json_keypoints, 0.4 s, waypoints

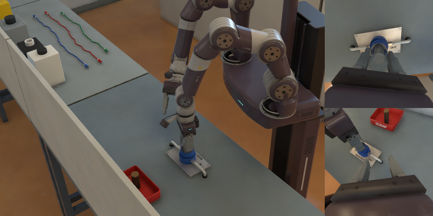R 397 -44 960, 38 64 -67, 86 -51 0, 54. L 385 102 911, 0 1 -100, -4 -100 -1, 50. Base. Camera 759 1354 2082, -18 -78 -60, -96 27 -7
{"right": {"points": [351.8, -120.6, 1041.3, 365.2, -25.3, 960.6, 428.9, -63.3, 960.4]}, "left": {"points": [384.7, 101.0, 1031.2, 383.3, 66.6, 911.0, 385.9, 136.7, 911.4]}, "base": [0.0, 0.0, 0.000]}

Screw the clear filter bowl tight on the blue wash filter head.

{"right": {"points": [352.0, -120.4, 1041.3, 365.3, -25.1, 960.6, 429.0, -63.0, 960.3]}, "left": {"points": [384.4, 101.7, 1031.6, 383.7, 59.0, 911.6, 386.9, 144.0, 911.5]}, "base": [-0.1, -0.2, 0.000]}
